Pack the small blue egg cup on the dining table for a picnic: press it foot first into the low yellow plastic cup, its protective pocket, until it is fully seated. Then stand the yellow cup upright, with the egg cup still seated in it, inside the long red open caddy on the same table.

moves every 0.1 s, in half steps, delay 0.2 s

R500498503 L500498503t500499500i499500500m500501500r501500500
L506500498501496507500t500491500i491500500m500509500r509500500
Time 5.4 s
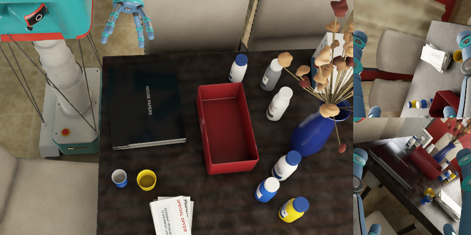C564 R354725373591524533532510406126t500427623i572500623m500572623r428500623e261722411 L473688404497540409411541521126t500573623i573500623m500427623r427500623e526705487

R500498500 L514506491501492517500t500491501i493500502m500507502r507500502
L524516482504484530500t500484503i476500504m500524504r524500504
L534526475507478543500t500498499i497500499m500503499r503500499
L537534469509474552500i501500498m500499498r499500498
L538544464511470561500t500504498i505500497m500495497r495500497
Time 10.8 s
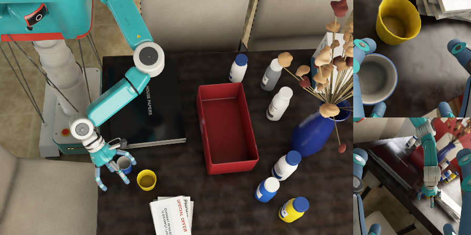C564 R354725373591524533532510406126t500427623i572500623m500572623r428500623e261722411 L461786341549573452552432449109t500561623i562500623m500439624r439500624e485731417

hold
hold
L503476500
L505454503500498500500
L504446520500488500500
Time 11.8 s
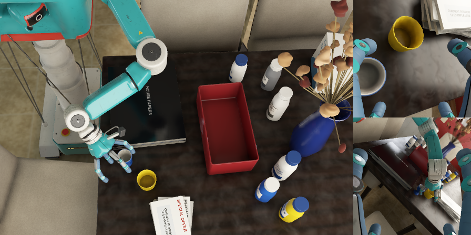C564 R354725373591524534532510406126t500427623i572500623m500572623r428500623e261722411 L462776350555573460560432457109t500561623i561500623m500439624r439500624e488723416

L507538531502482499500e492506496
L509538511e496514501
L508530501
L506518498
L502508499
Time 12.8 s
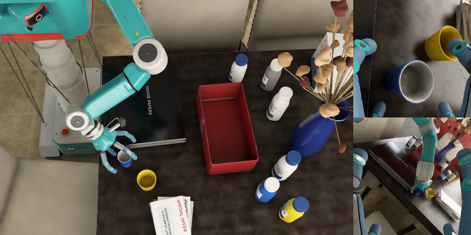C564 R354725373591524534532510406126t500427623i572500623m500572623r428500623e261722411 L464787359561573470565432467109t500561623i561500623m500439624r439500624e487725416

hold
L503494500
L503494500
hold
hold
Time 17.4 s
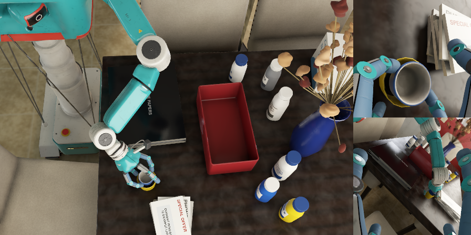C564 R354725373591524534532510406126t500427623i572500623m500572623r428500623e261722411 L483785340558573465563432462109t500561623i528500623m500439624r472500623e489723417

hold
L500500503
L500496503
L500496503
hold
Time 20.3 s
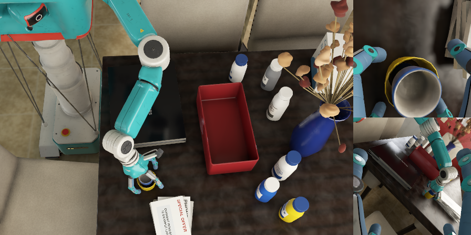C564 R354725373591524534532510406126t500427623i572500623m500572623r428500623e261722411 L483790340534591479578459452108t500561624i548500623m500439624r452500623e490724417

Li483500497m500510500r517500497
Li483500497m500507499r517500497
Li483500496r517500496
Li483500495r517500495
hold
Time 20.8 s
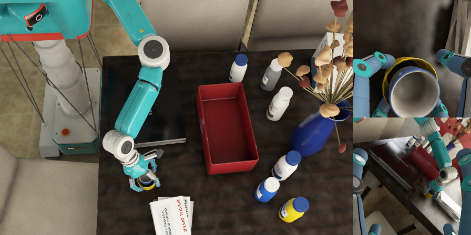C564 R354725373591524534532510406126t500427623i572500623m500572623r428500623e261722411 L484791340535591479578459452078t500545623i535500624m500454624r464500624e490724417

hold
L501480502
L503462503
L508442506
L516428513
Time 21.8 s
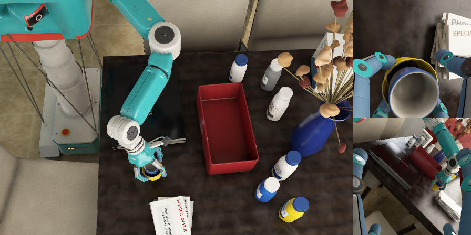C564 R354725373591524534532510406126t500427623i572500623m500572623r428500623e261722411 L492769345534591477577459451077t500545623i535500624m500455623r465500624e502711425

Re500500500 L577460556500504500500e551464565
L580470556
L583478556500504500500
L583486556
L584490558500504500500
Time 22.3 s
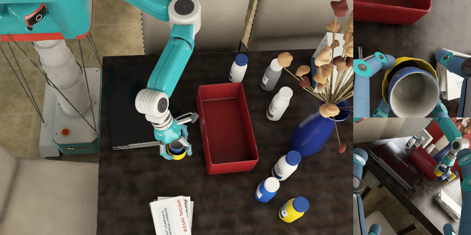C564 R354725373591524534532510406126t500427623i572500623m500572623r428500623e261722411 L512758359533591477575459448077t500545623i535500624m500455623r465500624e515702443

L585492559
L585494559500504500500
L585496559
L584498558500502500500
L572500550502502499500
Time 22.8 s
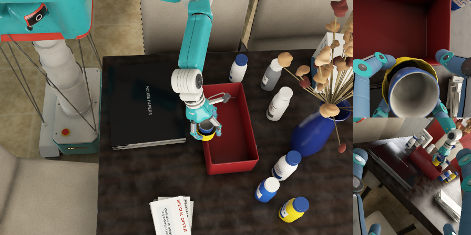C564 R354725373591524534532510406126t500427623i572500623m500572623r428500623e261722411 L536757374532591475573459445077t500545623i535500624m500455623r465500624e522697461

L557500541502504499500
L541500531
L528500521
L515498511
hold
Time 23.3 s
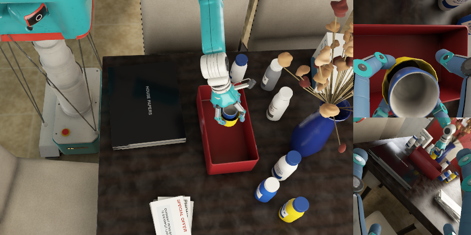C564 R354725373591524534532510406126t500427623i572500623m500572623r428500623e261722411 L552758385532591475572459443077t500545623i535500624m500455623r465500624e523694469

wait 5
L498498501
hold
hold
hold
L500516503
L500538503
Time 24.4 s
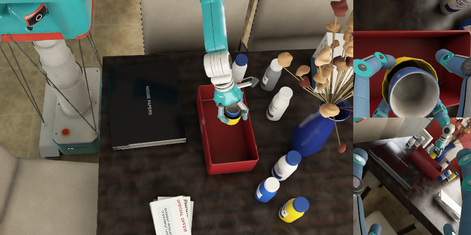C564 R354725373591524533532510406126t500427623i572500623m500572623r428500623e261722411 L553758386532591475572459444077t500545623i535500624m500455623r465500624e523694469

L500558500
L500568500498500501500
L497572503
L499572506
L500562503e498522481
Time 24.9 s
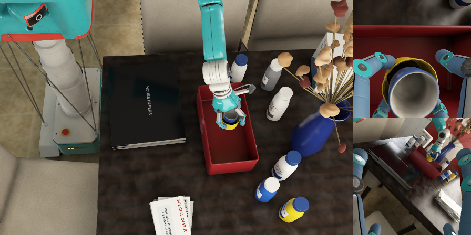C564 R354725373591524533532510406126t500427623i572500623m500572623r428500623e261722411 L553774386532591475572460444077t500545623i535500624m500455623r465500624e524700466

L498552501e498520478
L500534500e500522487
L500524503e499516496
L500516503
L498512501
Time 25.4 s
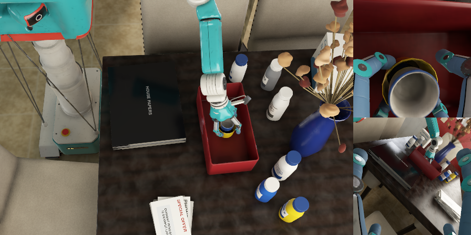C564 R354725373591524533532510406126t500427623i572500623m500572623r428500623e261722411 L553787386532591475572459444077t500545623i535500624m500455623r465500624e523706463

L498506501
L500500503
L500498503
hold
hold
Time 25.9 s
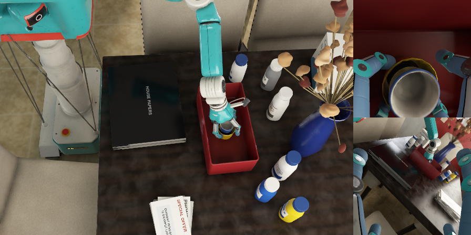C564 R354725373591524533532510406126t500427623i572500623m500572623r428500623e261722411 L553790386532591475572459444077t500545623i535500624m500455623r465500624e523707462

hold
L501500502
L500504500
L498506501
L501496502
L501496502
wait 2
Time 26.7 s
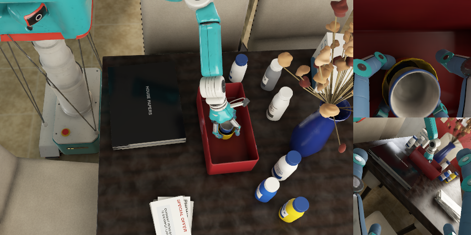C564 R354725373591524534532510406126t500427623i572500623m500572623r428500623e261722411 L553790386532591475572459444077t500545623i535500623m500455623r465500623e523707462

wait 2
L498498501i505500500r495500500
Li515500500r485500500
Li517500500r483500500
Li515500500
Li503500500r497500500
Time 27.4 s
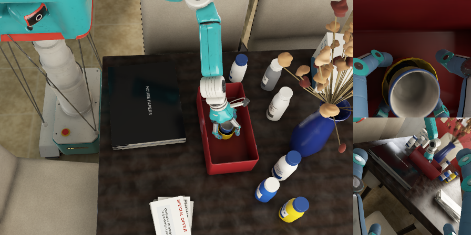C564 R354725373591524534532510406126t500427623i572500623m500572623r428500623e261722411 L553790386532591475572459444077t500545623i546500624m500455623r454500624e523707462

Li497500500r503500500
Li495500500
Li496500500
hold
hold
L500474500
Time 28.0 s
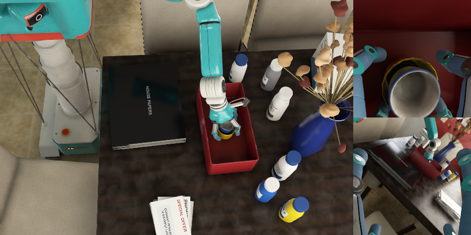C564 R354725373591524533532510406126t500427623i572500623m500572623r428500623e261722411 L553790386532591475572459444076t500545623i547500624m500455623r453500624e523707462

L500448500
L501418502
L500398503
L492390506496500495500
L485396510492500491500
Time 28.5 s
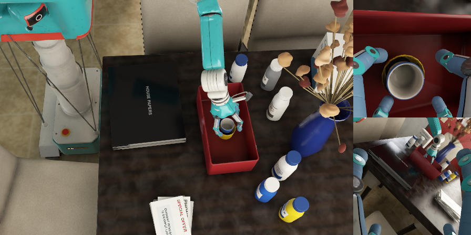C564 R354725373591524534532510406126t500427623i572500623m500572623r428500623e261722411 L553774386532591475572459444076t500545623i547500624m500455623r453500624e524699466

L478416518493500488500
L477440519492502491500
L485470513496502495500
L495490504499500498500
hold
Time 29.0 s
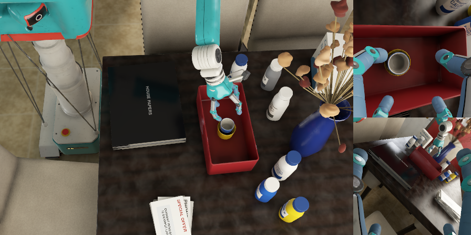C564 R354725373591524534532510406126t500427623i572500623m500572623r428500623e261722411 L548755390539587469568450446076t500545623i547500624m500455623r453500624e523689476

hold
hold
hold
hold
hold
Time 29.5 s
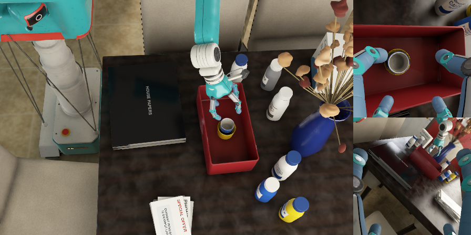C564 R354725373591524534532510406126t500427623i572500623m500572623r428500623e261722411 L548755390539587469568450446076t500545623i547500624m500455623r453500624e523689476

hold
hold
hold
hold
hold
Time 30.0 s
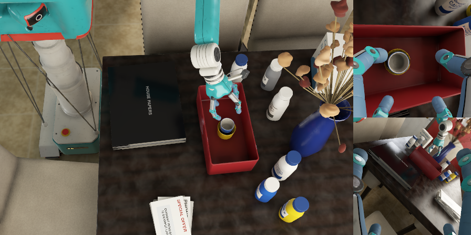C564 R354725373591524533532510406126t500427623i572500623m500572623r428500623e261722411 L548755390539587469568450446076t500545623i547500624m500455623r453500624e523689476

done
